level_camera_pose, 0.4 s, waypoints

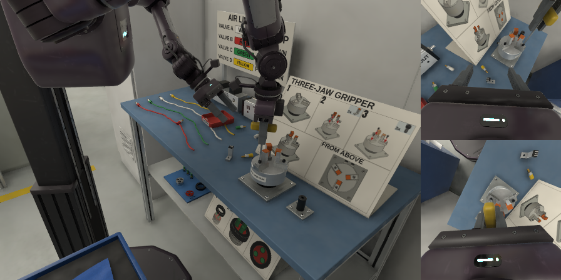R 145 397 673, 0 100 0, 27 0 96, 17. L 59 407 852, 69 65 -32, -42 0 -91, 80. Base. Camera 581, 0 51 86, 100 0 0
R536599418500600500527500596017 L515602463569565468458500409080 B500500500

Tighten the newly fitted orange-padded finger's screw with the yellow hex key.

R536601418500600500530500595000
